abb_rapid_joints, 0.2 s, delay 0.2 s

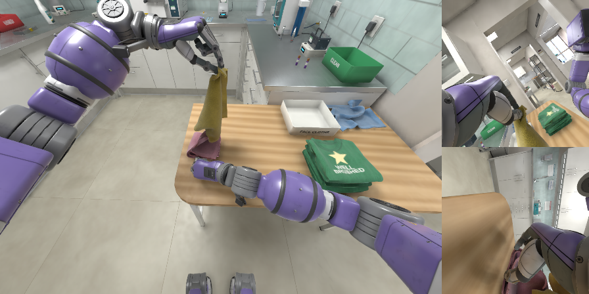R joints 59 32 -73 112 7 -34 -20, 457 63 826, 76 14 -64, -9 99 10, 32, tips 15 14 125, 16 79 126, 6 43 74, -10 40 66. L joints 94 30 -45 75 130 -72 -59, 540 10 1149, -7 -67 -73, 7 73 -68, 0, tips 18 -41 123, 16 -57 125, 6 -45 63, -11 -43 56. Torso joints 434. Base. Head 0 52. Camera 161 0 1309, 62 0 -78, 0 -100 0
T_ROB_R: MoveAbsJ [58.7,32.3,-73.3,112.3,6.9,-33.6,-20.5], vmax, fine, tool0;
T_ROB_R: g_MoveTo 32.2;
T_ROB_R: Set_thumb [15.1,13.8,124.6];
T_ROB_R: Set_index [15.6,78.8,125.9];
T_ROB_R: Set_middle [5.6,43.1,74.2];
T_ROB_R: Set_ring [-9.9,40.2,66.5];
T_ROB_L: MoveAbsJ [94.2,30.0,-45.3,74.6,129.9,-72.5,-59.3], vmax, fine, tool0;
T_ROB_L: g_MoveTo 0.0;
T_ROB_L: Set_thumb [17.5,-41.0,123.1];
T_ROB_L: Set_index [16.0,-57.3,125.1];
T_ROB_L: Set_middle [6.4,-45.3,62.6];
T_ROB_L: Set_ring [-10.7,-42.8,55.5];
Set_torso [433.5];
Set_base [0.0,0.0,0.0];
Set_head [-0.1,51.7];

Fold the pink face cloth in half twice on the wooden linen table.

T_ROB_R: g_MoveTo 32.1;
T_ROB_R: Set_thumb [15.2,13.9,124.6];
T_ROB_R: Set_index [15.6,79.0,125.9];
T_ROB_R: Set_middle [5.6,43.2,74.3];
T_ROB_R: Set_ring [-9.9,40.4,66.8];
T_ROB_L: MoveAbsJ [91.6,30.6,-45.9,80.7,128.1,-68.4,-57.1], vmax, fine, tool0;
T_ROB_L: Set_thumb [17.3,-55.7,117.3];
T_ROB_L: Set_index [18.8,-39.0,117.6];
T_ROB_L: Set_middle [6.4,-44.6,62.7];
T_ROB_L: Set_ring [-10.8,-42.9,55.5];
